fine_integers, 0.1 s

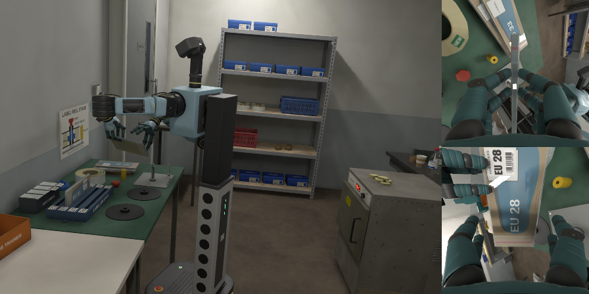R 336 55 1046, 8 81 -58, -5 -58 -81, 112, tips 19 -66 131, 19 66 131, -19 66 131, -19 -65 131. L 422 118 1063, -5 -57 -82, -8 -82 57, 7, tips 19 10 130, 19 -12 131, -19 -13 131, -19 10 131. Base. Camera -783 1649 1533, 36 -90 -25, -92 -39 8
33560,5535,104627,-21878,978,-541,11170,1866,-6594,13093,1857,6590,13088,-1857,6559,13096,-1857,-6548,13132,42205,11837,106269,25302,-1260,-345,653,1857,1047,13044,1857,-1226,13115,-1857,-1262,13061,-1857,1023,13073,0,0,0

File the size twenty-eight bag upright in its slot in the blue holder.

34982,1565,103941,-22765,411,-733,11170,1865,-6625,13100,1857,6567,13092,-1857,6538,13098,-1857,-6588,13141,41030,14774,106217,25866,-3068,121,0,1858,85,12613,1857,434,12356,-1857,207,12376,-1857,-478,12372,-1,3,2
